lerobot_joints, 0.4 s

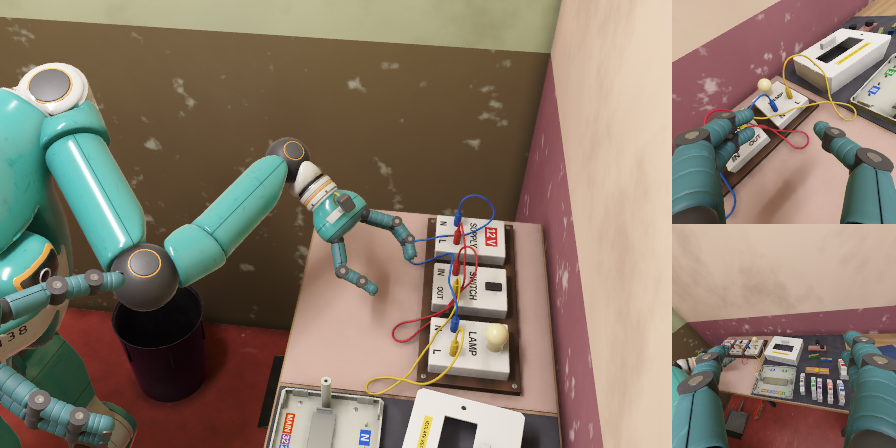R joints 71 73 1 124 79 -75 131, 499 -187 453, 78 53 -34, 50 -85 -18, 126, tips 0 -75 146, 12 74 147, -12 74 147. L joints 95 -19 100 120 -10 -97 -18, 588 309 128, 85 -21 -49, -40 -86 -32, 66, tips 0 42 146, 12 -41 146, -12 -41 147. Torso joints 444. Base. Camera 867 -481 998, -31 66 -68, 91 42 0
{"right_j1.pos": 71.4, "right_j2.pos": 72.7, "right_j3.pos": 1.1, "right_j4.pos": 124.2, "right_j5.pos": 79.5, "right_j6.pos": -75.2, "right_j7.pos": 130.8, "right_grip.pos": 100, "right_thumb_x.pos": 0.0, "right_thumb_y.pos": -74.9, "right_thumb_z.pos": 145.6, "right_index_x.pos": 11.5, "right_index_y.pos": 73.6, "right_index_z.pos": 146.7, "right_middle_x.pos": -11.5, "right_middle_y.pos": 73.6, "right_middle_z.pos": 146.7, "left_j1.pos": 95.3, "left_j2.pos": -19.2, "left_j3.pos": 99.6, "left_j4.pos": 120.0, "left_j5.pos": -9.9, "left_j6.pos": -97.2, "left_j7.pos": -18.1, "left_grip.pos": 52, "left_thumb_x.pos": 0.0, "left_thumb_y.pos": 42.0, "left_thumb_z.pos": 145.5, "left_index_x.pos": 11.5, "left_index_y.pos": -40.9, "left_index_z.pos": 146.4, "left_middle_x.pos": -11.5, "left_middle_y.pos": -40.8, "left_middle_z.pos": 146.9, "t1.pos": 444.1, "forward.pos": 0.0, "left.pos": 0.0, "turn_left.pos": 0.0}

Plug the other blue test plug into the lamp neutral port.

{"right_j1.pos": 71.3, "right_j2.pos": 72.7, "right_j3.pos": 1.1, "right_j4.pos": 124.3, "right_j5.pos": 79.4, "right_j6.pos": -75.1, "right_j7.pos": 130.8, "right_grip.pos": 100, "right_thumb_x.pos": 0.0, "right_thumb_y.pos": -74.9, "right_thumb_z.pos": 145.6, "right_index_x.pos": 11.5, "right_index_y.pos": 73.6, "right_index_z.pos": 146.8, "right_middle_x.pos": -11.5, "right_middle_y.pos": 73.6, "right_middle_z.pos": 146.8, "left_j1.pos": 96.1, "left_j2.pos": -17.7, "left_j3.pos": 95.7, "left_j4.pos": 121.1, "left_j5.pos": -17.8, "left_j6.pos": -102.9, "left_j7.pos": -19.3, "left_grip.pos": 52, "left_thumb_x.pos": 0.0, "left_thumb_y.pos": 42.2, "left_thumb_z.pos": 145.5, "left_index_x.pos": 11.5, "left_index_y.pos": -41.3, "left_index_z.pos": 146.4, "left_middle_x.pos": -11.5, "left_middle_y.pos": -40.5, "left_middle_z.pos": 146.7, "t1.pos": 444.5, "forward.pos": 0.2, "left.pos": 0.1, "turn_left.pos": 0.0}
